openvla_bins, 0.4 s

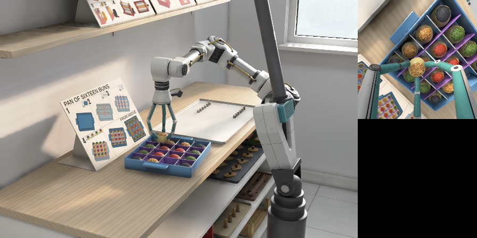R -67 68 2064, 0 94 33, -8 33 -94, 40, tips 0 -27 199, 22 14 199, -23 13 199. Base. Camera 821, 0 -95 -33

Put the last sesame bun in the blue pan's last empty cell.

138 152 58 128 128 128 37 128 128 128 128 128 128 128 128 128 128 128 128
